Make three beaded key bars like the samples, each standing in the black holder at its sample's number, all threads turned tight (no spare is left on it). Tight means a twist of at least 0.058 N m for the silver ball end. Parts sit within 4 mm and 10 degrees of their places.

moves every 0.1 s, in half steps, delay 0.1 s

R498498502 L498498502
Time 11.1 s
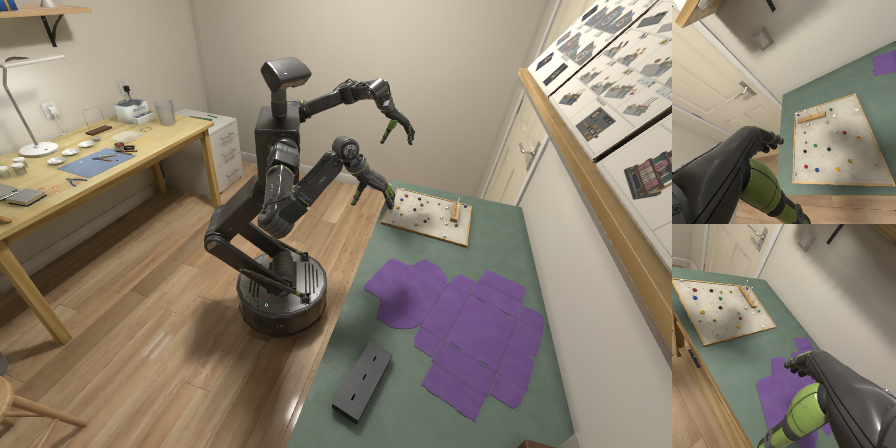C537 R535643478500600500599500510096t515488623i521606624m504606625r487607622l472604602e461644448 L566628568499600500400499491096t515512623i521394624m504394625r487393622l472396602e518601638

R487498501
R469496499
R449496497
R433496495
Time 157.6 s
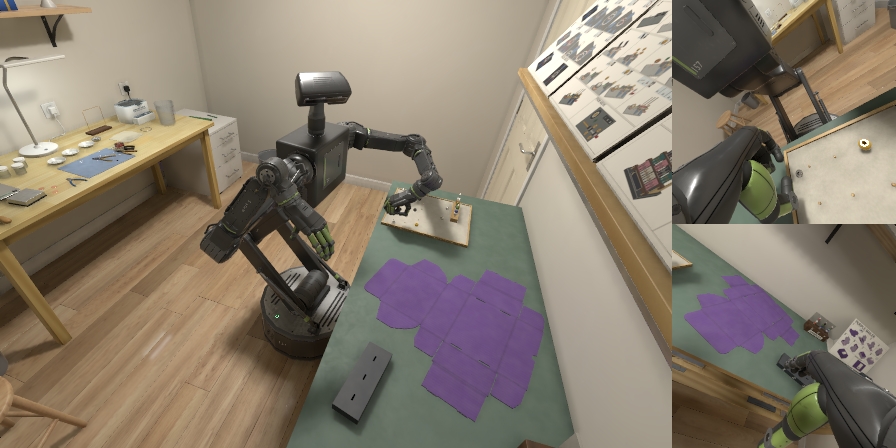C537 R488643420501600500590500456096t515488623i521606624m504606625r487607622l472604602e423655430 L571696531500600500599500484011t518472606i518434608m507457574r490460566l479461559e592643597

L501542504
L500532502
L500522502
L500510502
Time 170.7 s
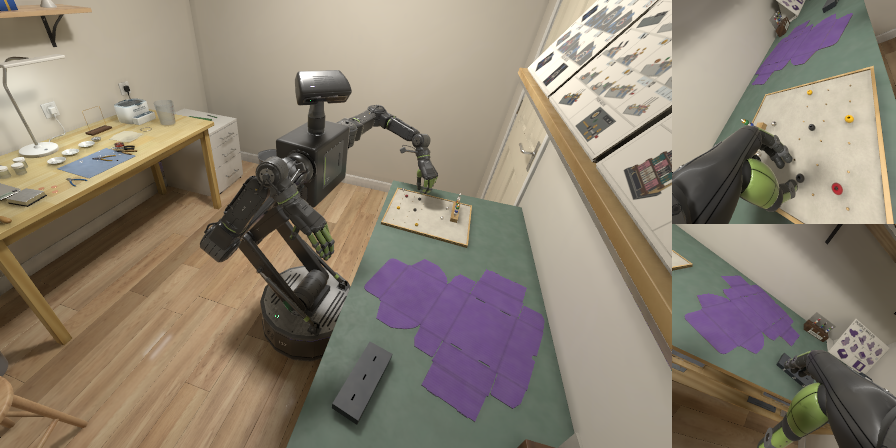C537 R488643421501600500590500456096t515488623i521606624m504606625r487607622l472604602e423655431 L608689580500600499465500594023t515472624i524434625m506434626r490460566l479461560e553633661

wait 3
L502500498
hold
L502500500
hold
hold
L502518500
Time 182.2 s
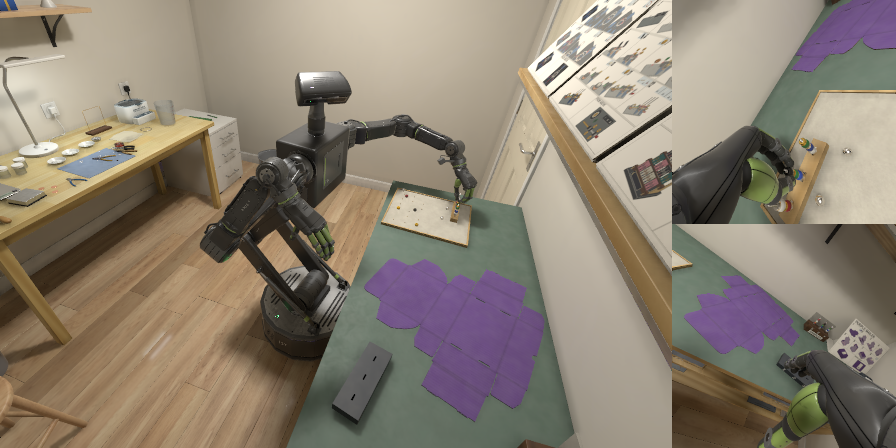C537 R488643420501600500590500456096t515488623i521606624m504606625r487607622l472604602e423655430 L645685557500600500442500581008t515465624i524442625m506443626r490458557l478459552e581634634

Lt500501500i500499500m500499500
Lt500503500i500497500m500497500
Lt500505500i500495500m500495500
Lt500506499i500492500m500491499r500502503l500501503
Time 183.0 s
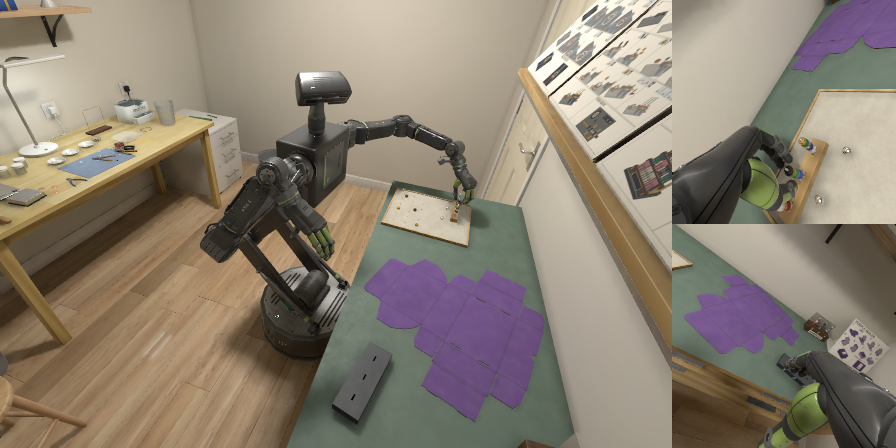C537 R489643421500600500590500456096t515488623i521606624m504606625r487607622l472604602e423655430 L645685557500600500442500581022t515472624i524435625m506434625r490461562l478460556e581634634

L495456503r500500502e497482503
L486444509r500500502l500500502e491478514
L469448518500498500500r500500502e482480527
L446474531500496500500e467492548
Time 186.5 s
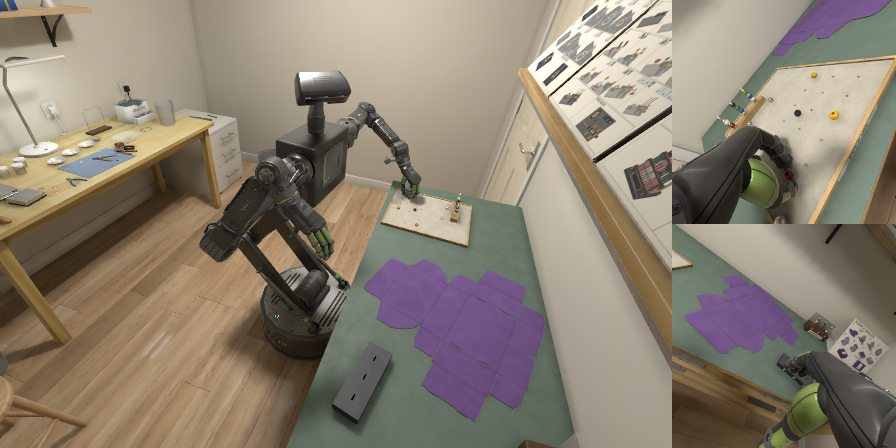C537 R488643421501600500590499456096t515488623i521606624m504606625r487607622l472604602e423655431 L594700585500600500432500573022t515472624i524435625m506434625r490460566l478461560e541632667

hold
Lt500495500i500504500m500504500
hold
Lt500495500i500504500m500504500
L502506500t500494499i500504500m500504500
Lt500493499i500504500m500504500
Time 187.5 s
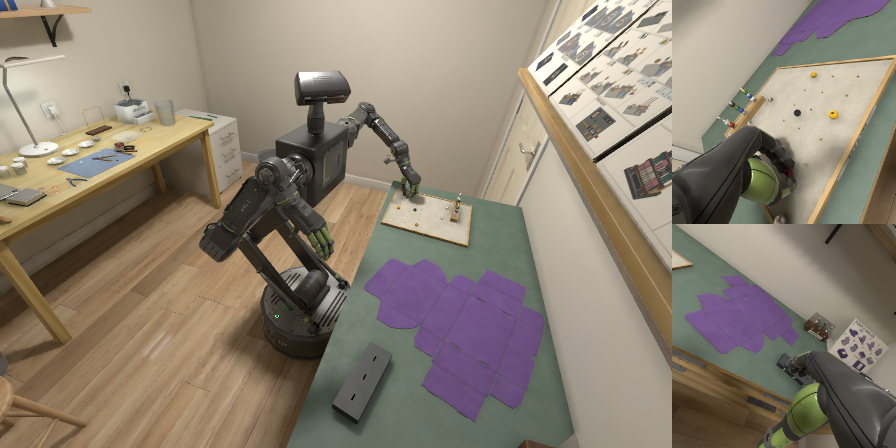C537 R488643421501600500590499456096t515488623i521606624m504606625r487607622l472604602e423655431 L594700585500600500432500573009t515467625i524444626m506443626r490460566l478461560e541632667

Lt501493498i499501499m500503499r500500499l501500499
Lt501491497i499502498m499504498r500500497l501500497
Li499503499
Lt501491498i499503499m500504498r500500497l501500497
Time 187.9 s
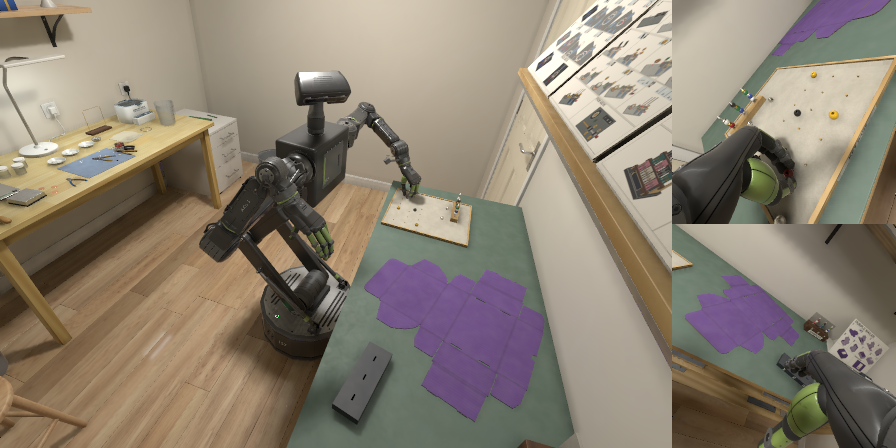C537 R488643421501600500590499456096t515488623i521606624m504606625r487607622l472604602e423655431 L594700585500600500432500573008t515466624i524444625m506443625r490460564l479461557e541632667

Lr500500497
Lr500500497l500500498
hold
Lr500499497l500499498
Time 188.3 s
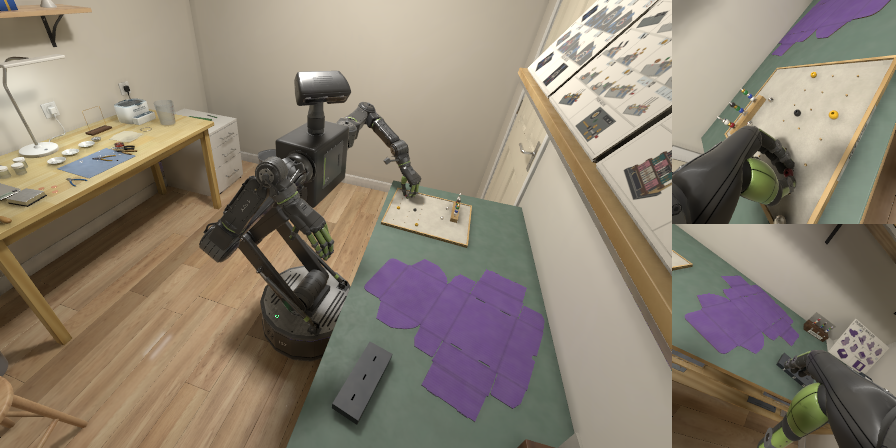C537 R488643421501600500590499456096t515488623i521606624m504606625r487607622l472604602e423655431 L594700585500600500432500573008t515466624i524444625m507443625r490460560l479461555e541632667

hold
L502500500
L502492500r500499499l500499499
L504476501
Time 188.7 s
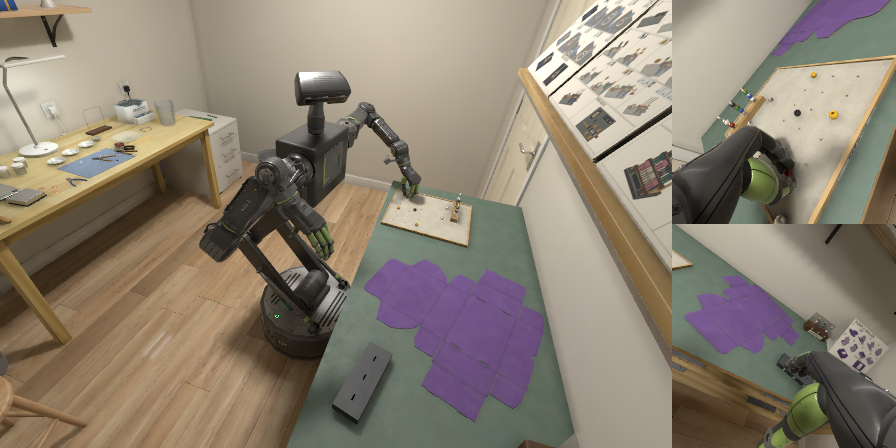C537 R488643421501600500590499456096t515488623i521606624m504606625r487607622l472604602e423655431 L594700585500600500432500573008t515466625i524444625m507443625r490459558l479460553e540632667

L506460499
L525456491
L557458482
L584464473
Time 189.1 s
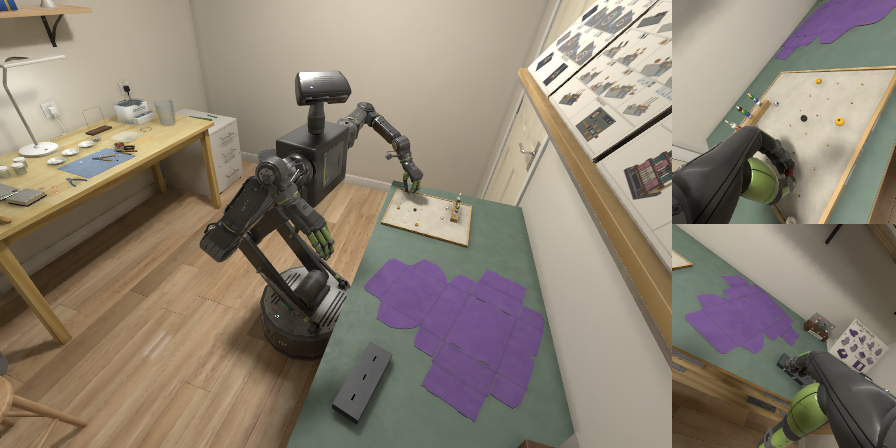C537 R488643421501600500590499456096t515488623i521606624m504606625r487607622l472604602e423655431 L597692584500600499432501573007t515466625i524444625m507443625r490459558l478459552e544632666

L595468470
L595468470
L592466471e569496458
Re498498502 L592466471e566488453
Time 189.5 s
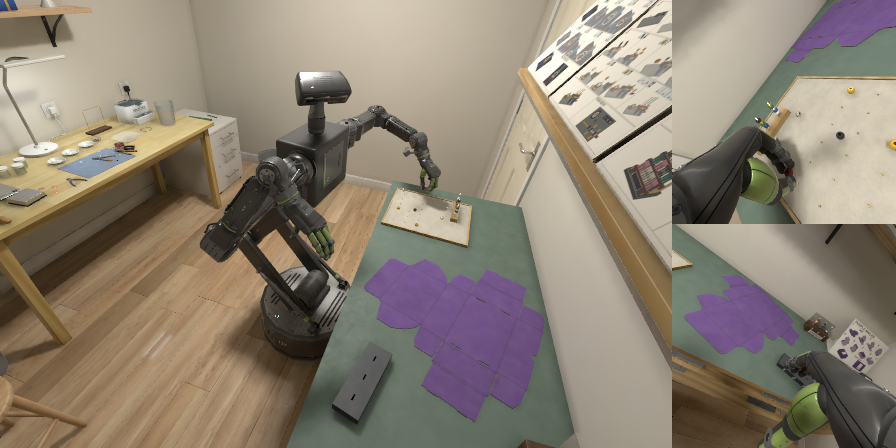C537 R488643421501600500590500456096t515488623i521606624m504606625r487607622l472604602e423655431 L620684577499600499432500574007t515466625i524444625m507443625r490459558l478459552e559633657

L592466471
L592466471
L590466471500498500500
L581474475t499492498r499499499
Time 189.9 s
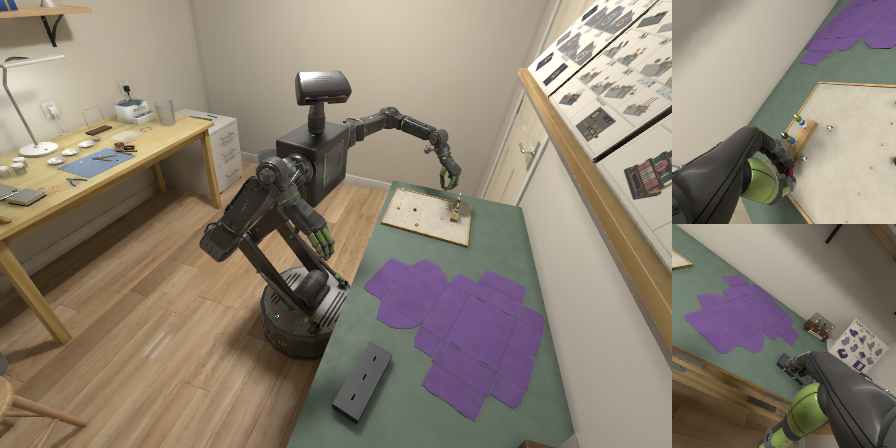C537 R488643421501600500590500456096t515488623i521606624m504606625r487607622l472604602e423655431 L639677571499600500432500573007t515466625i524444625m507443625r490459558l478459552e573631645

L564486481
L539500488
L520510494
L506512501
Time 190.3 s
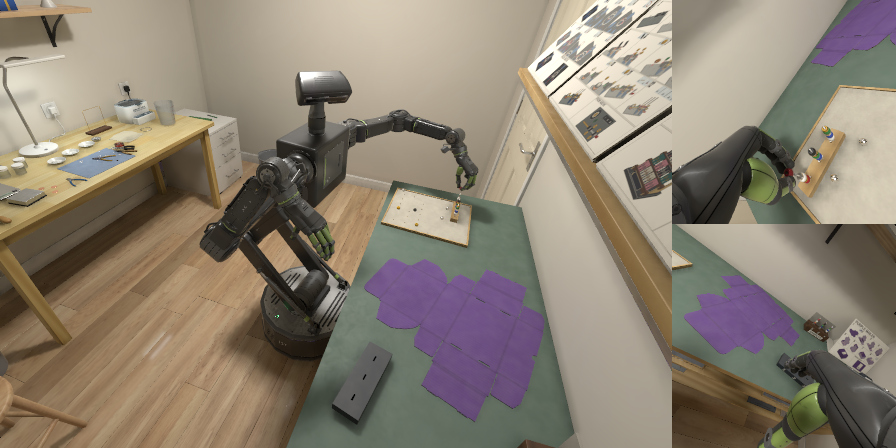C537 R489643420500600500590500456096t515488623i521606624m504606625r487607622l472604602e423655431 L649676568499600500432500573007t514466625i524444625m507443625r490458557l478459552e578631638

L500506502t500494498i500502499m500503499
Lr500500501l500500501
Lr500500502
Ll501501501
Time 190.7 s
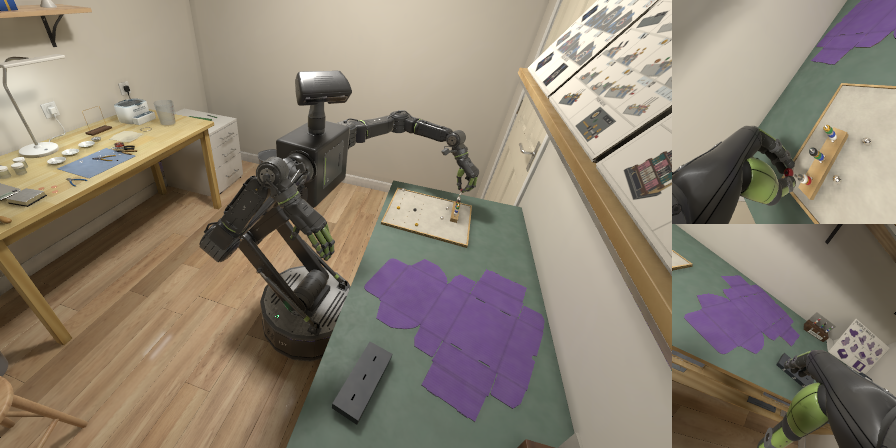C537 R489643421500600500590500456096t515488623i521606624m504606625r487607622l472604602e423655431 L649678568500600500432500573008t514466624i524444625m507443626r490458558l478459553e578631638

hold
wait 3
L498498502
hold
hold
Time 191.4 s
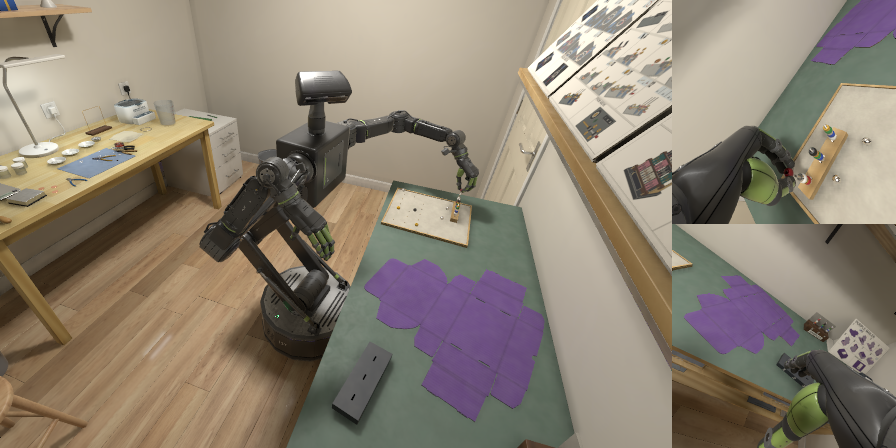C537 R489643421500600500590500456096t515488623i521606624m504606625r487607622l472604602e423655431 L649678568500600500432500573008t514466624i524444625m507443626r490458559l479460554e578631638

hold
L498504500
L496512501t501494499
L496516501
L500514502
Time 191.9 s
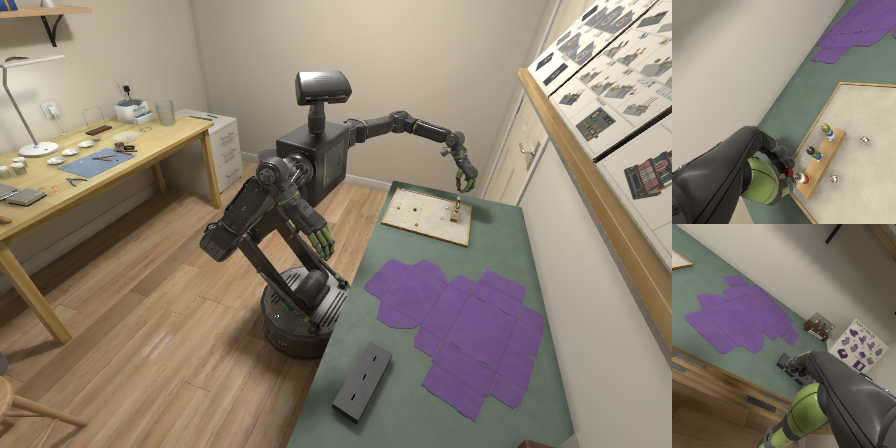C537 R489643421500600500590500456096t515488623i521606624m504606625r487607622l472604602e423655431 L648680568500600500432500573008t514466625i524444625m507443626r490458559l479460554e578632639

L500508500
hold
hold
hold
L500508502
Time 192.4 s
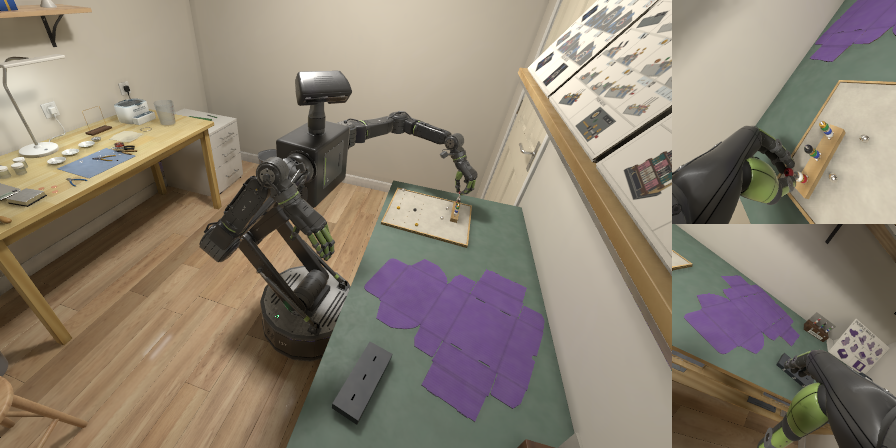C537 R489643421500600500590500456096t515488623i521606624m504606625r487607622l472604602e423655431 L649681568500600500432500573008t515466625i524444625m507443626r490458559l479460554e578632639

L500518502
L500520502
L500514500
L500508500
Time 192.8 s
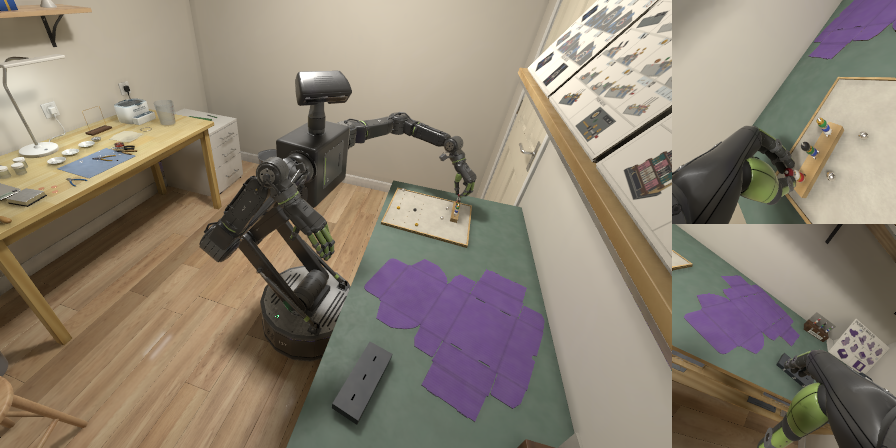C537 R489643421500600500590500456096t515488623i521606624m504606625r487607622l472604602e423655431 L649685568500600500432500573008t515466625i524444625m507443625r490458559l479460554e578633639

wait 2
Lt501495499
Lt500498500i500501500m500501500
Lt500501500i500499500m500499500
Lt500503500i500497500m500496500
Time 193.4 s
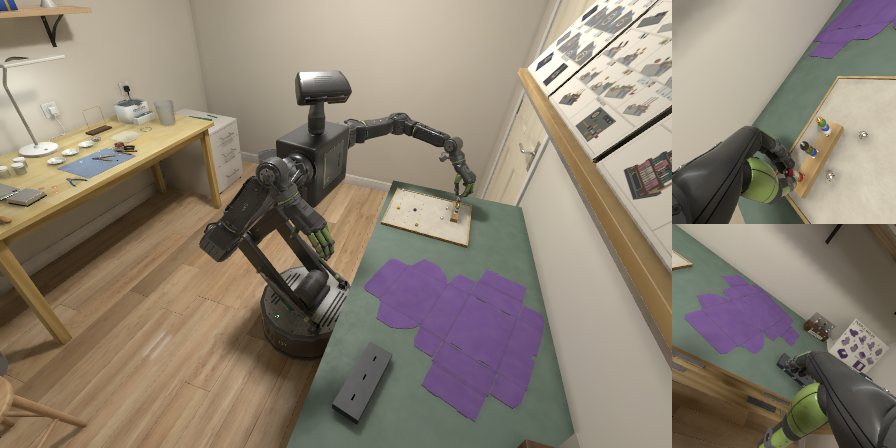C537 R488643421501600500590500456096t515488623i521606624m504606625r487607622l472604602e423655431 L649685568500600500432500573010t515468625i524443625m507442626r490458559l479460554e578633639

Lt500505500i500494500m500495500
Lt500506499i500492500m500492500r500501503l500500502
Lt500503499m500495500r500501505l500500503
Ll500500503
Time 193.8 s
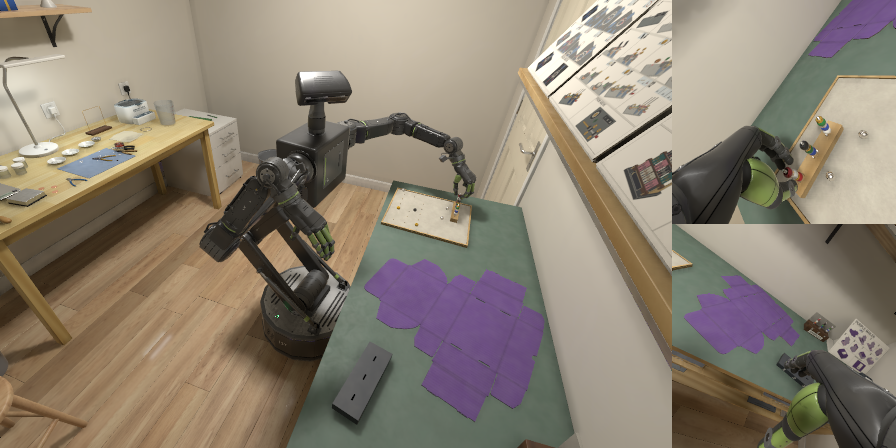C537 R489643421500600500590500456096t515488623i521606624m504606625r487607622l472604602e423655431 L649686568500600500432500573023t514473624i524435625m507435626r490459562l478460556e578633639

L500494502r500501503
L500474502r500500502l500500502
L500452500r500500502
L496448499500492500500t500499500i499500500r500500501e498478502
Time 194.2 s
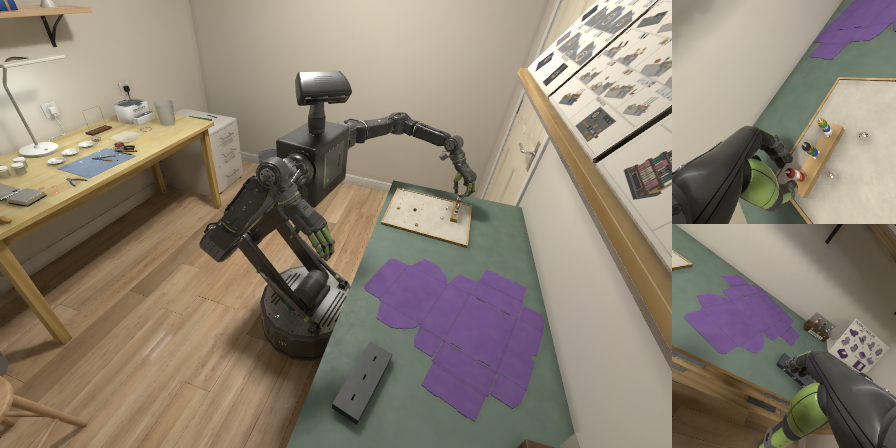C537 R489643421500600500590500456096t515488623i521606624m504606625r487607622l472604602e423655431 L649681568500600499432500573023t515473624i524434625m507434626r490459566l478460558e578632639

L494460499500480500500l501501501
L492476498500460500500
L490492498500444500500
L489498495500436500500
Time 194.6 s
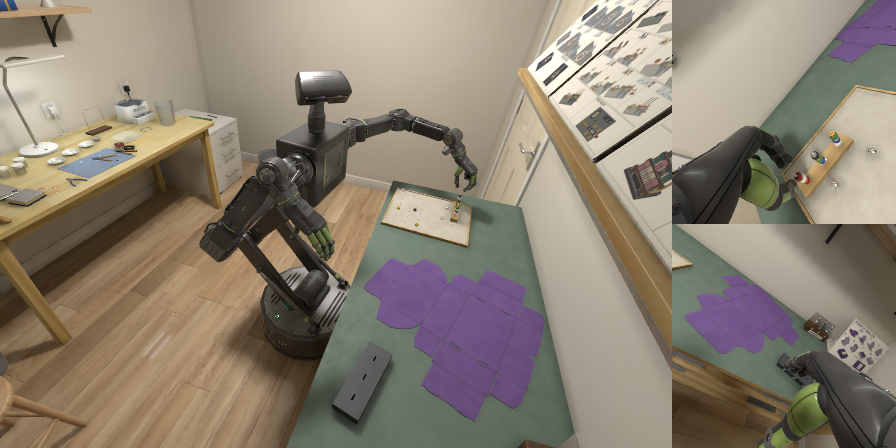C537 R488643421500600500590500456096t515488623i521606624m504606625r487607622l472604602e423655431 L647675567500600500415500552022t515472624i523434625m507434626r490460566l479461559e577629639

L489500495500434500500
L489502495500434500500
L489502493498434500500e519488469
L489502495498434500500
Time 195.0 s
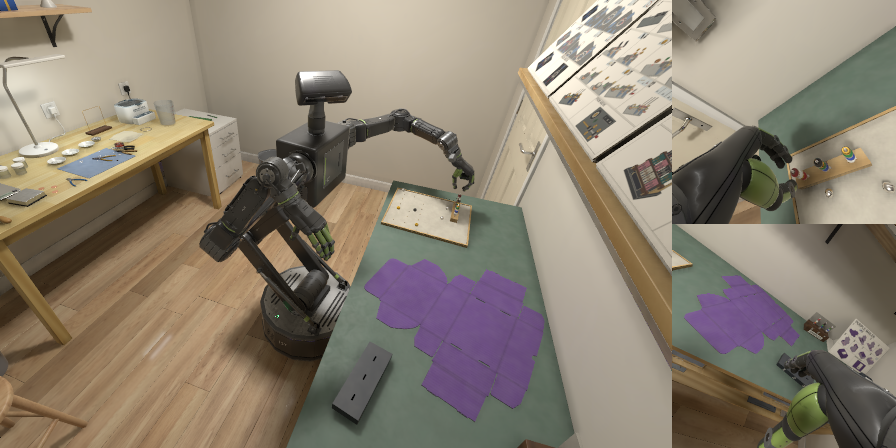C537 R489643421500600500590500456096t515488623i521606624m504606625r487607622l472604602e423655431 L645676566500600500400500506022t515472624i523434625m507434626r490460566l479461559e580628635

L489502495500434500500
L489504495500434500500
L489504495500436500500
L489504495500434500500e525494444
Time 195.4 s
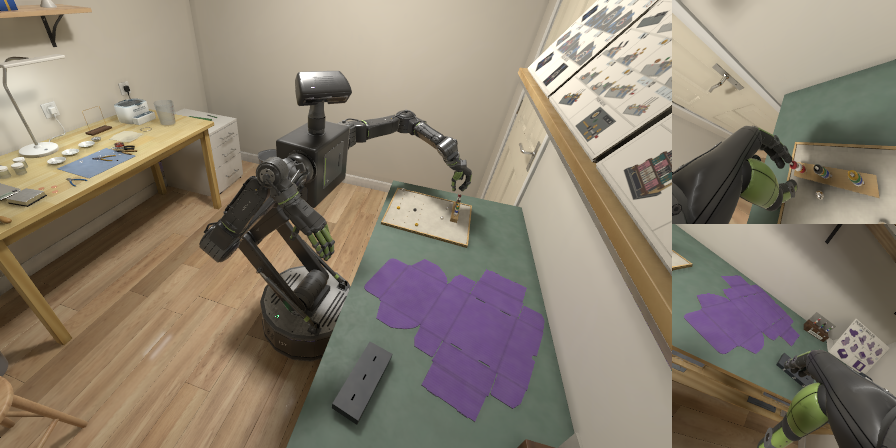C537 R489643420500600500590500456096t515488623i521606624m504606625r487607622l472604602e423655431 L642677565501600500409501459022t515472624i523434625m507434626r490460566l479461559e585627626

L487504495500434502500e523496442
L489502495500434500500e522500439
L488504497500436500500e516498444
L489502495500436502500e512486445
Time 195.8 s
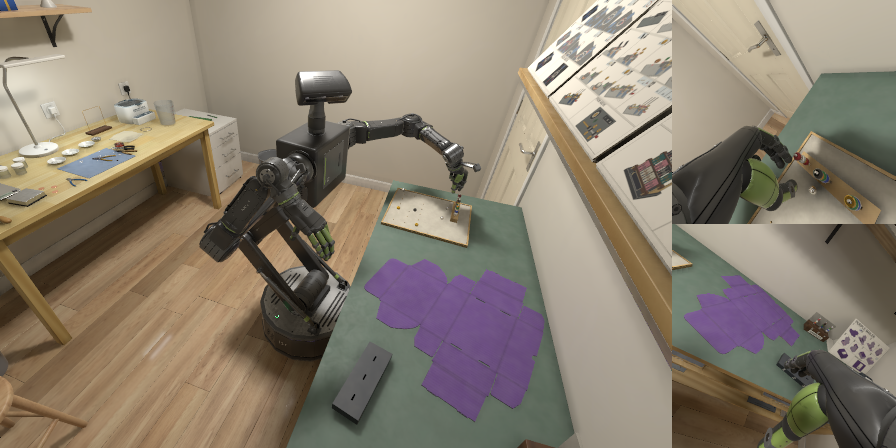C537 R489643420500600500590500456096t515488623i521606624m504606625r487607622l472604602e423655431 L640678564501600500443500418022t515472624i523434625m507434626r490460566l479461559e590626613

L488504497500436502500e511474441
L488508497500440500500e508472446
L490516498500446500500e505480452
L494532499500468500500e504490464
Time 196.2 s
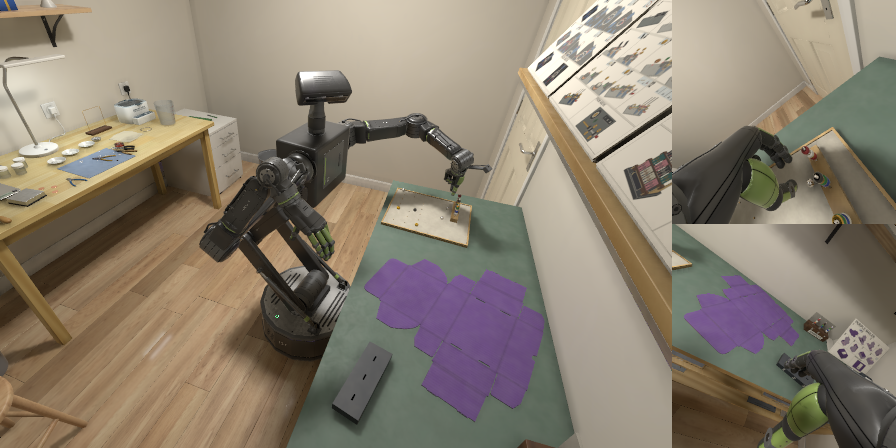C537 R489643420500600500590500456096t515488623i521606624m504606625r487607622l472604602e423655431 L638680563500600500479500402022t515472624i523434625m507434626r490460566l479461559e591621602

L498546502500488500500e500492480
L499544504
L499532504
L500516502
